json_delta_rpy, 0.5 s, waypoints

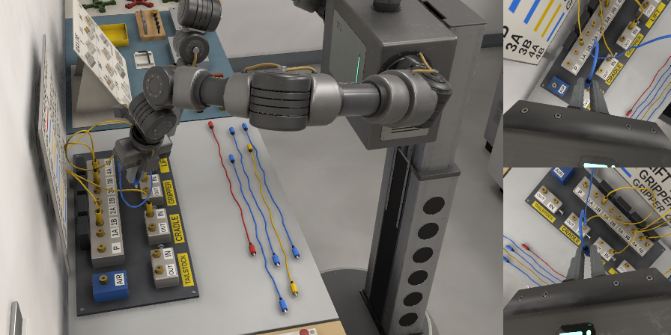R 564 -18 254, 34 23 -91, 79 -59 15, 12. L 656 151 255, 21 -33 -92, -93 -37 -8, 12. Base. Camera 686 1341 1135, -19 -78 -59, -97 23 1

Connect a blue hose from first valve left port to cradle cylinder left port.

{"right": {"position": {"x": 55.0, "y": 80.7, "z": -48.8}, "rotation": {"roll": 20.5, "pitch": -7.5, "yaw": -10.1}, "grip": 0.00}, "left": {"position": {"x": 86.5, "y": -49.3, "z": -48.8}, "rotation": {"roll": -20.6, "pitch": -4.6, "yaw": 6.2}, "grip": 0.00}}
